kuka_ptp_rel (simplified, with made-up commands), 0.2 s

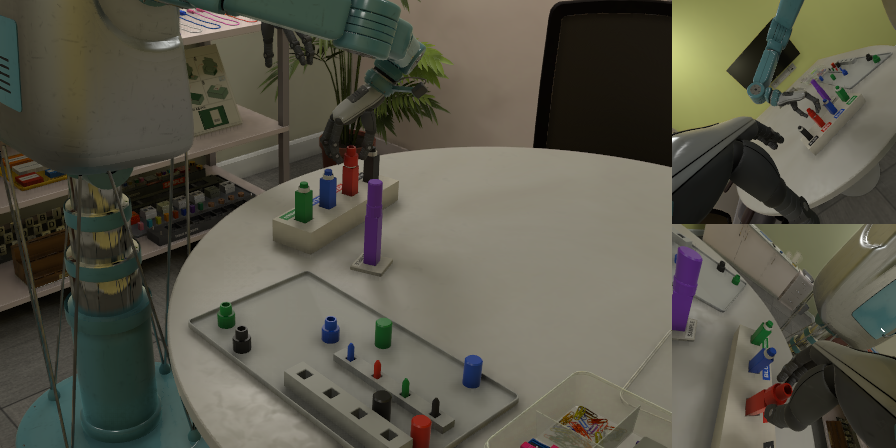R joints 75 49 -94 80 111 -90 -128, 388 -299 126, 0 1 -100, -91 42 0, 35, tips 15 22 124, 21 72 125, 4 72 126. L joints 61 24 -60 88 90 -60 -41, 479 -11 234, 1 -26 -97, -4 97 -26, 96, tips 15 12 123, 21 -106 124, 4 -106 125. Torso joints 352. Base. Camera -721 -1360 747, 64 63 -45, 71 -70 2

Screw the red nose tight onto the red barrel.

R: PTP_REL {A1 1.98, A2 -3.06, A3 -2.92, A4 0.72, A5 -4.19, A6 -4.14, A7 -9.30}
R: GRIP(35.2)
L: PTP_REL {A1 0.04, A2 0.03, A3 0.01, A4 0.09, A5 -0.01, A6 -0.02, A7 0.08}
